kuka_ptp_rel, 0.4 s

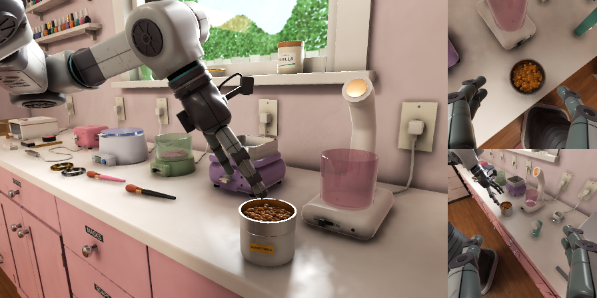R joints 68 34 -39 108 105 -80 55, 569 -5 300, -9 82 -56, 99 13 4, 126, tips 0 -75 146, 12 74 147, -12 74 147. L joints -45 65 56 146 -116 80 -48, 379 361 129, 46 2 -89, 13 -99 4, 117, tips 0 67 145, 12 -67 146, -12 -67 146. Torso joints 234. Camera 313 -70 272, 8 97 -23, 100 -9 -3

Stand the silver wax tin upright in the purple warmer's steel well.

R: PTP_REL {A1 -0.01, A2 0.03, A3 0.01, A4 0.11, A5 -0.01, A6 0.02, A7 0.07}
L: PTP_REL {A1 0.64, A2 4.37, A3 -2.01, A4 0.38, A5 -0.28, A6 0.73, A7 1.86}
L: GRIP(116.5)
